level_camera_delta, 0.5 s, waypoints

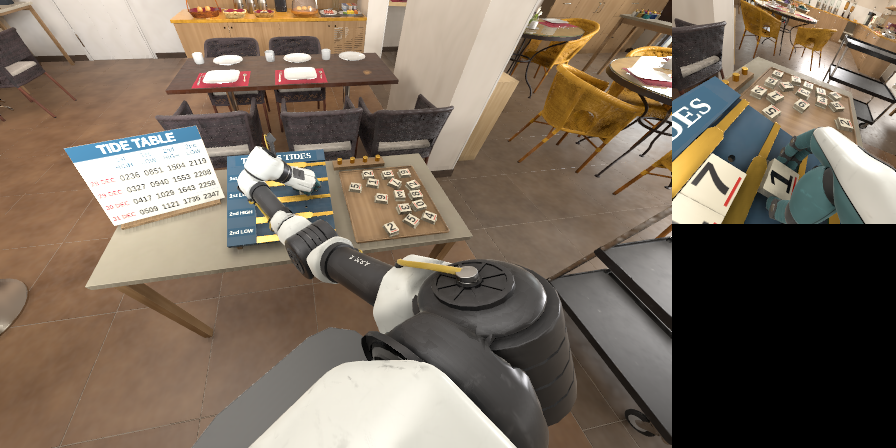R -102 566 616, -5 94 34, 99 0 14, 34, tips 15 22 124, 24 71 125, 6 72 125, -10 42 56, -22 42 51. Base. Head -40 50. Camera 674, 1 78 62, 100 -2 0

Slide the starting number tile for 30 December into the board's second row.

R486499498500500500486t502522494i499488497m500489497r500500500l501500501 B500500500 E501500
